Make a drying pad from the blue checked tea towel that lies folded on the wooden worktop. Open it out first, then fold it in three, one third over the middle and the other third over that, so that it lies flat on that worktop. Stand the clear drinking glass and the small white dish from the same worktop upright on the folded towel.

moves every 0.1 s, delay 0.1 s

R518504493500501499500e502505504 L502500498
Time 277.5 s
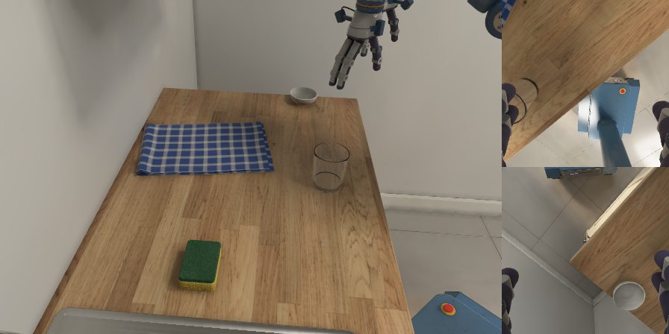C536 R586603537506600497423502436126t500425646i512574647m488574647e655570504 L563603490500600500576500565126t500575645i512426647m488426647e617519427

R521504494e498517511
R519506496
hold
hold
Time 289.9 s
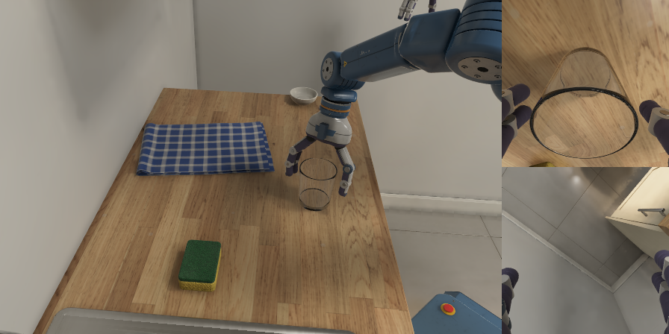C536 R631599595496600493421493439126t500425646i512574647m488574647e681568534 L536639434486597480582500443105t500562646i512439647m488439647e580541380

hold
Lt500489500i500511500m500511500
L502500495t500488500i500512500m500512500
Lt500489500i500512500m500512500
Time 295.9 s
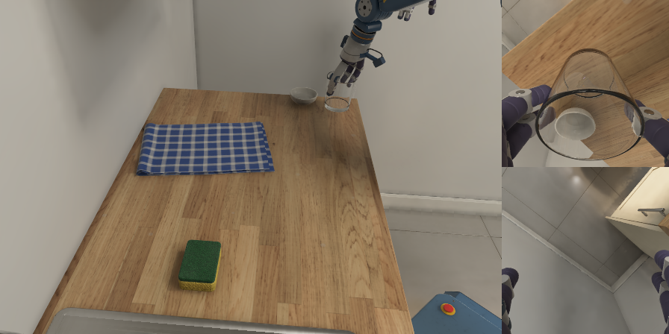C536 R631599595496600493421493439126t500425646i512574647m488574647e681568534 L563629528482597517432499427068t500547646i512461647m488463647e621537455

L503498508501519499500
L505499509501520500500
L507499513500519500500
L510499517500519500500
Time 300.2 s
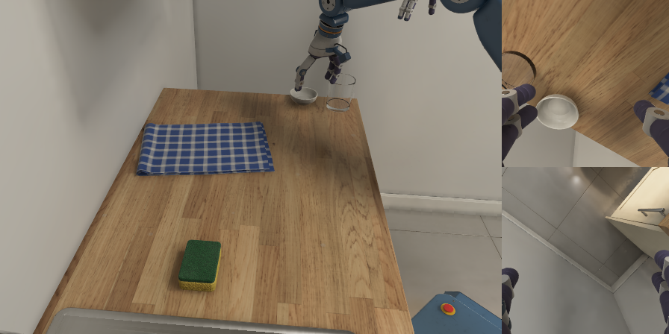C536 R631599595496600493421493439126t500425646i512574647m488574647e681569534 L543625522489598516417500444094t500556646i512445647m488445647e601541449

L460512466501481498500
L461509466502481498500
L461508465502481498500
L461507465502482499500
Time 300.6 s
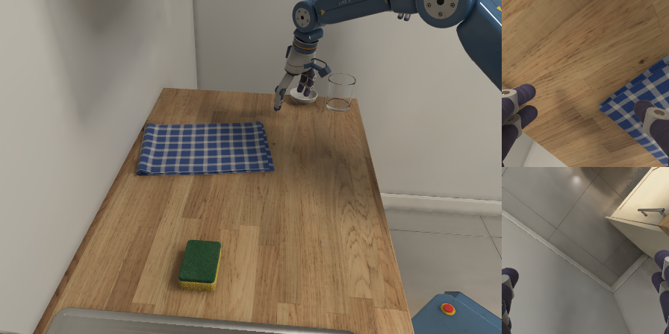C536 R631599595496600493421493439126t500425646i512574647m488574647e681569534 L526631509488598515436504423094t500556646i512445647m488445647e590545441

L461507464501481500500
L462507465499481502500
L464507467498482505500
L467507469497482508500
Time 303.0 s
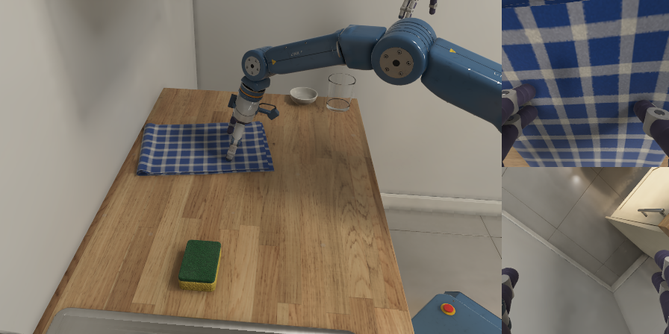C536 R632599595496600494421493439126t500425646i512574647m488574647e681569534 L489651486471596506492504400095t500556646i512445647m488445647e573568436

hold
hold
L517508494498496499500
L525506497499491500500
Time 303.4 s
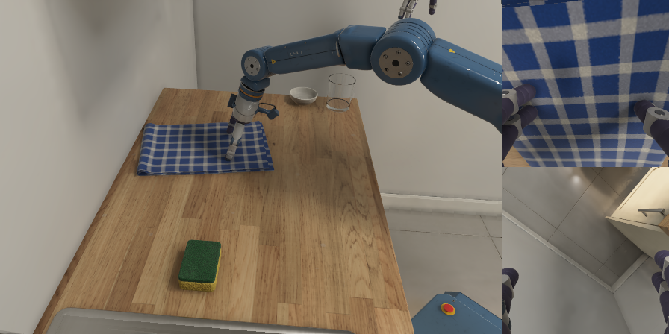C536 R632599595496600493421493439126t500425646i512574647m488574647e681569534 L489651487471596506492504400095t500557646i512445647m488445647e573568436

L534503500499486500500i500499500
L540503500499482499500
L542504502499481499500
L543503502499480500500
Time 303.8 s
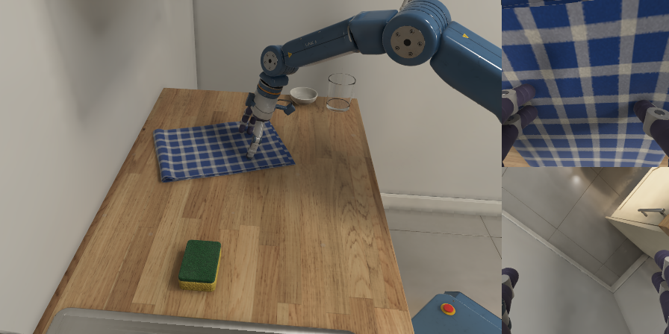C536 R632599595496600493421493439126t500425646i512574647m488574647e681569534 L502651489470595500513504401095t500556646i512444647m488445647e577559438

L541503503499481500500t500501500
L541503504500481499500
L540503505500480499500
L541503506500480499500
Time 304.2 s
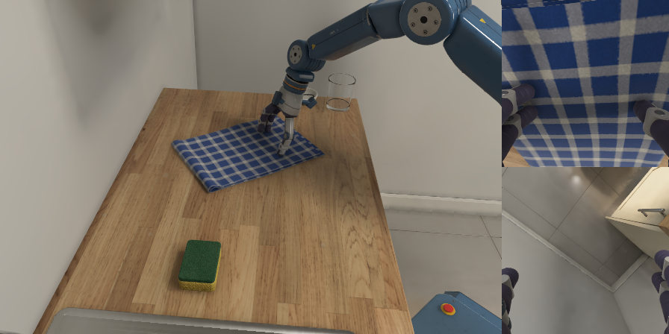C536 R632599595496600493421493439126t500425646i512574647m488574647e681569534 L518651492471595492538504407095t500556645i512444646m488445647e585552443

L540503507500480499500i500501500
L539503509500481499500
L538503510500481499500
L538503511500481499500
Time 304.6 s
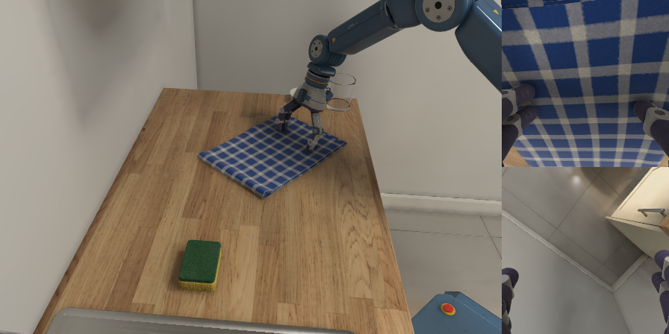C536 R632599595496600494421493439126t500425646i512574647m488574647e681569534 L533651496474595485561504421095t500556645i512444646m488445647e594549449

L538503511500480499500
L538503511500480499500
L537503511500481500500
L536503511500481500500
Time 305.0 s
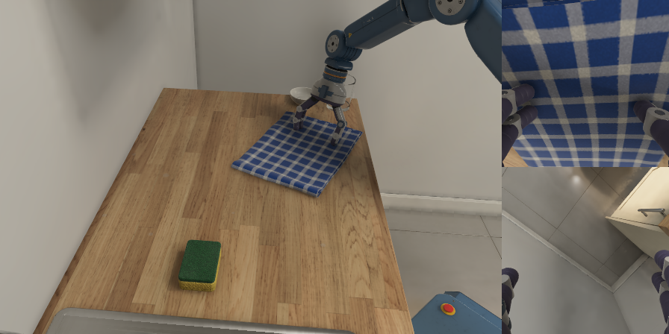C536 R632599595496600494421493439126t500425646i512574647m488574647e681569534 L548651501479595478580504440095t500556645i512444646m488445647e602549456

L531503509500484499500i500502501
L525503506501488499500
L515503502501493499500t500502500
L507502500i500503501
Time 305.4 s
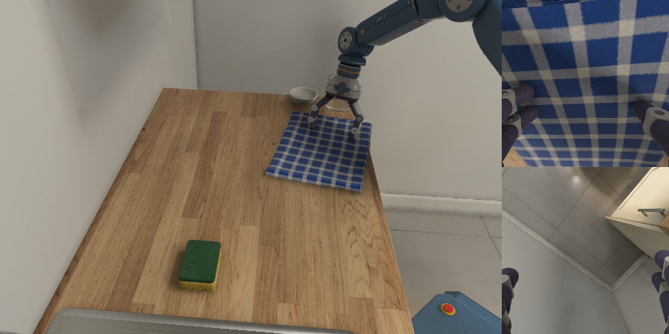C536 R632599595496600494421493439126t500425646i512574647m488574647e681569534 L558651505484595475590504457095t500556645i512443646m488445647e609549461

L502495498
L502486498
L502477498
L502474498t500499500i500499500
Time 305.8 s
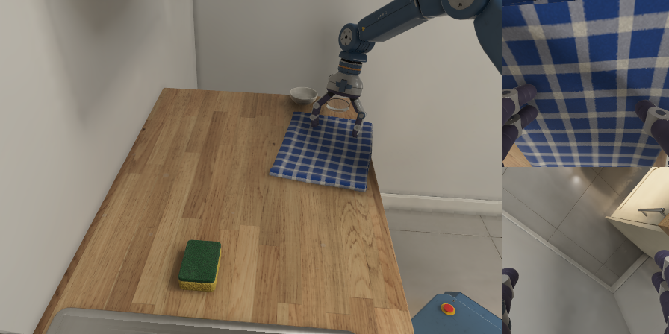C536 R631599595496600493421493439126t500425646i512574647m488574647e681569534 L559648505485596475591503458095t500558646i512446647m488445647e610548460

L502481498
hold
hold
hold
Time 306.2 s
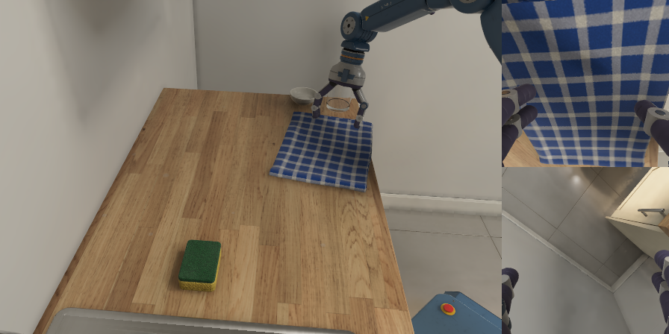C536 R631599595496600494421493439126t500425646i512574647m488574647e681568534 L559642505485596475591503459095t500557645i512445647m488445647e612545458

hold
hold
L501491499501497501500t500488500i500510500m500511500
L498486501503494502500
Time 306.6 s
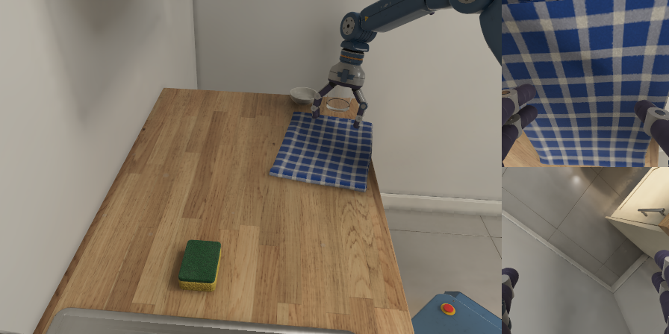C536 R631599595496600493421493439126t500425646i512574647m488574647e681568534 L559642505485596475591503459094t500556646i512445647m488445647e612545458

L495487503506489502500t500490500i500510500m500511500
L494493504508486503500t500495500i500511500m500511500
L493497505508484503500t500497500i500511500m500511500
L493499506508483503500t500496500i500511500m500512500
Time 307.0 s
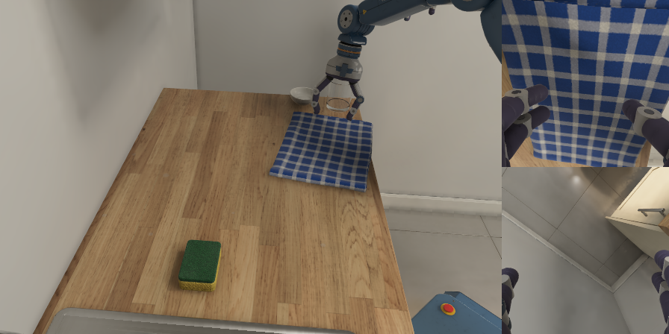C536 R631599595496600493421493439126t500425646i512574647m488574647e681569534 L556638507485597480596510475068t500545646i512458647m488459647e611543456

L493500506508483502500t500493500i500512500m500512500
L493500506508482502500t500489500i500512500m500507500
L493500505507482501500t500488500i500506500m500506500
L493500505506482500500t500488500i500505500m500504500
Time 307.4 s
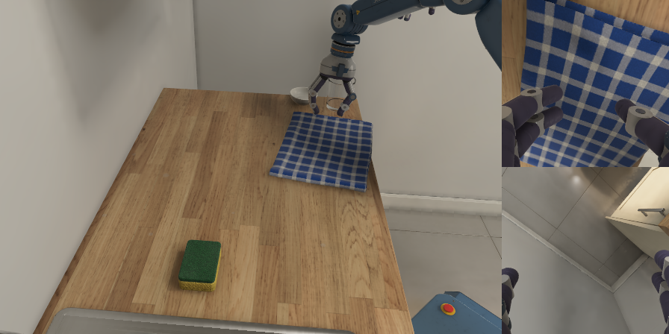C536 R631599595496600493421493439126t500425646i512574647m488574647e681569534 L552638510487598487599514502047t500536646i512472647m488471647e607544455

L492500505505482499500t500497499i500505499m500506499
L492500506505482498500t500496500i500502500m500502500
L492500506506481499500
L493498505506482500500i500499500
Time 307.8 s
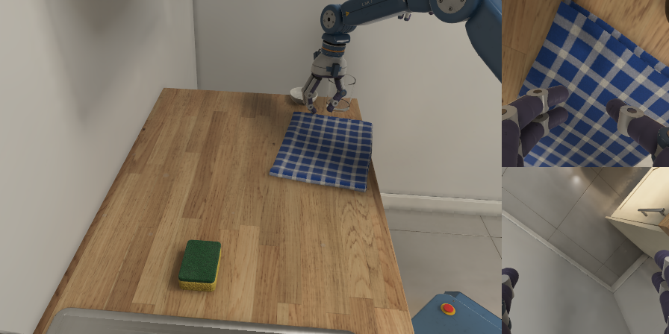C536 R631599595496600493421493439126t500425646i512574647m488574647e681569534 L548638514492599492595510528035t500528645i512476647m488475647e603547455

L493498505506482501500
L493497505506481501500
L493497505505481502500
L494498505505482502500
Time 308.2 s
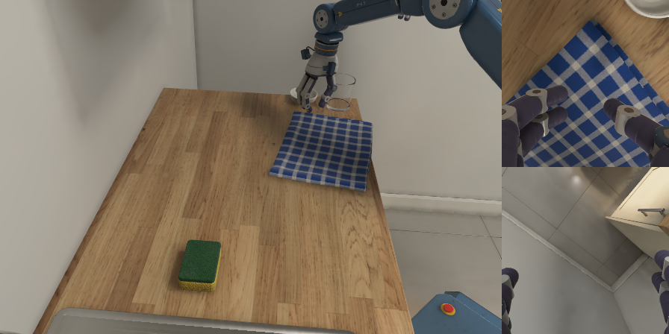C536 R631599595496600493421493439126t500425646i512574647m488574647e681569534 L544638517492600498584508554034t500526646i512475647m488475647e599550455

L494500504504482501500
L495501503504481501500
L495503502503481500500
L496505501502481500500
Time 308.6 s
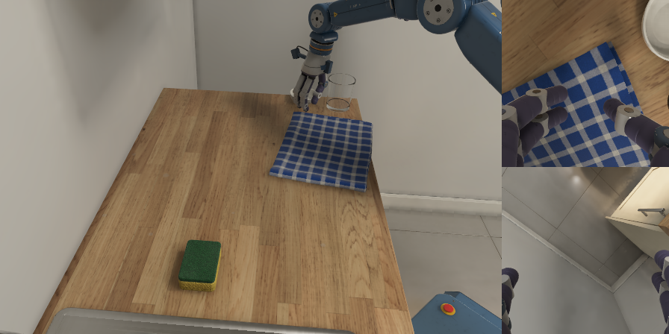C536 R631599595496600493421493439126t500425646i512574647m488574647e681569534 L541638520491600501567506574034t500526646i512475647m488475647e598552455

L497507500500482499500
L499509498500484499500
L502510496499486499500
L504509493499489499500
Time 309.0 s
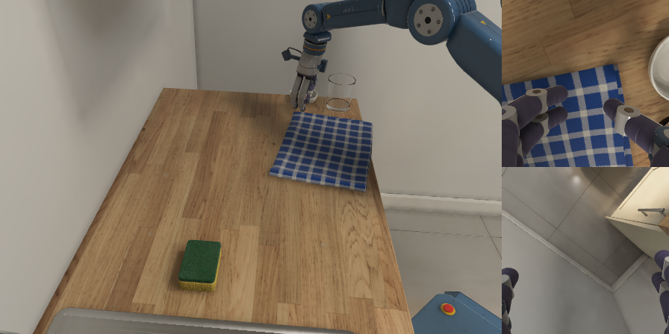C536 R631599595496600493421493439126t500425646i512574647m488574647e681569534 L537639523491600501546504589034t500526646i512475647m488475647e595558457

L506508491498494498500
L508508490498498498500
hold
L510509488
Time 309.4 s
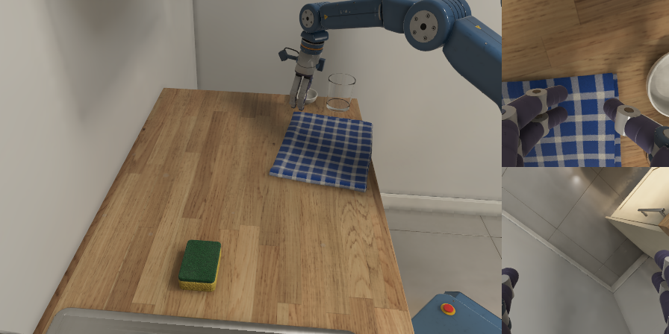C536 R631599595496600493421493439126t500425646i512574647m488574647e681569534 L536639524490600501539503592034t500526646i512475647m488475647e594562458

L510510487
L511518488
L513526489
L514531490
L513530490497500499500
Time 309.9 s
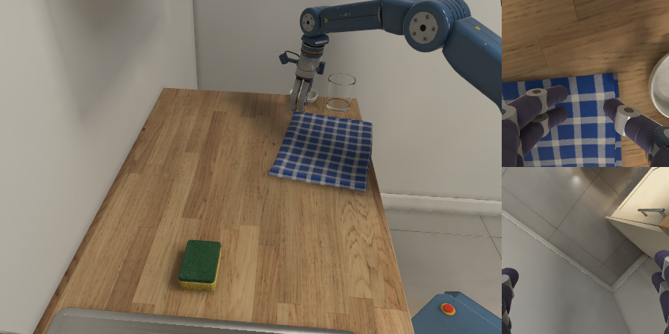C536 R631599595496600493421493439126t500425646i512574647m488574647e681569534 L537643524491600501539503592034t500526646i512475647m488475647e594563459

L512526489
L511519489
hold
L509510488
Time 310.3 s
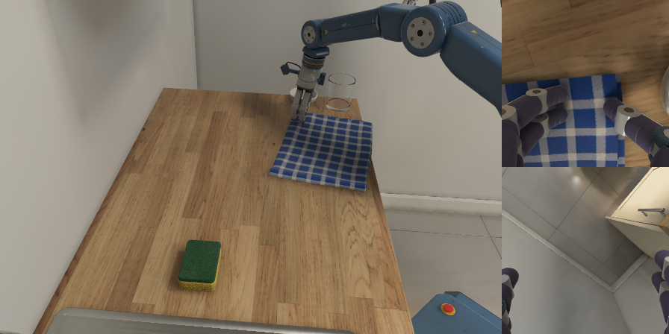C536 R631599595496600493421493439126t500425646i512574647m488574647e681569534 L538650525490599500539504592034t500526646i512475647m488475647e594566460

hold
hold
hold
L509509487498500498500
L509509487499500497500
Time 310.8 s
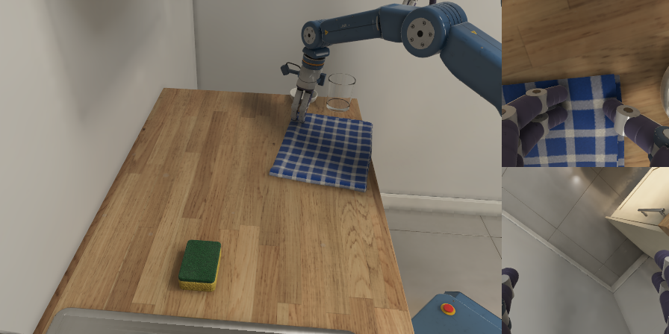C536 R631599595496600493421493439126t500425646i512574647m488574647e681569534 L538650525490599500539504592033t500526645i512475647m488475647e594566460

Lt500501500
hold
L509509488
Lt500501500
Lm500500499
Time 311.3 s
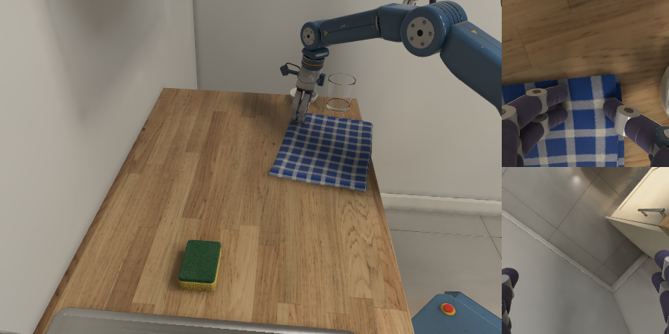C536 R631599595496600493421493439126t500425646i512574647m488574647e681569534 L538650525491600502539502592034t500526645i512475647m488475647e594565460

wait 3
L509510488
hold
Lt500501501
hold
hold
Lt500495500i500506499m500504500
Li500506500
Lt500495500
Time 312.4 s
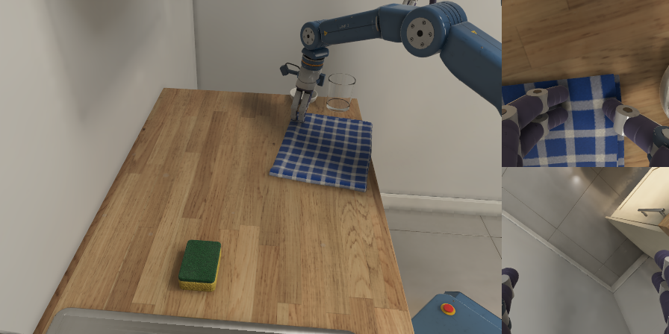C536 R631599595496600493421493439126t500425646i512574647m488574647e681569534 L538650525491600502539502592030t500524646i512477646m488477646e594565460

L510510487t500495500i500505500m500504500
Lt500495500i500505500m500504501
Lt500495500i500505500
Lt500495500i500505500m500505500
